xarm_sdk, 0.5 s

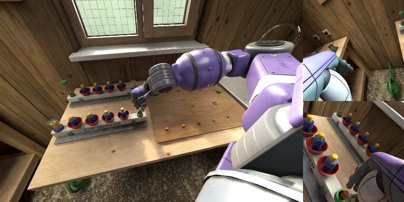R 427 -255 104, 0 0 -100, 100 -1 0, 12, tips 15 34 125, 24 59 126, 6 63 125, -10 43 56. L 400 361 340, 0 0 -100, -100 0 0, 96, tips 15 12 123, 21 -106 124, 4 -106 125, -13 -107 122. Base. Head -44 44. Camera 147 -57 474, 52 -50 -70, -69 -72 0
right.set_servo_cartesian([427.0, -254.8, 104.2, -179.8, 0.0, 89.3])
right.set_gripper_position(104)
right.move_thumb(14.6, 34.2, 124.8)
right.move_index(24.1, 59.0, 125.5)
right.move_middle(6.3, 62.8, 125.2)
right.move_ring(-9.9, 42.7, 56.2)
left.set_servo_cartesian([399.6, 361.0, 340.4, 179.9, -0.1, -90.0])
left.set_gripper_position(850)
left.move_thumb(15.1, 12.0, 123.1)
left.move_index(21.1, -105.7, 124.2)
left.move_middle(4.0, -106.2, 125.3)
left.move_ring(-12.5, -106.9, 121.5)
base.move(0.0, 0.0, 0.0)
head.move(-43.8, 44.0)

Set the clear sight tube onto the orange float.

right.set_servo_cartesian([407.3, -347.8, 138.9, -179.9, -0.1, 83.3])
right.set_gripper_position(324)
right.move_thumb(14.6, 21.2, 124.8)
right.move_index(24.1, 72.0, 125.5)
right.move_middle(6.3, 73.1, 125.2)
right.move_ring(-9.8, 40.6, 66.1)
left.set_servo_cartesian([399.4, 360.8, 340.5, 179.9, -0.1, -90.0])
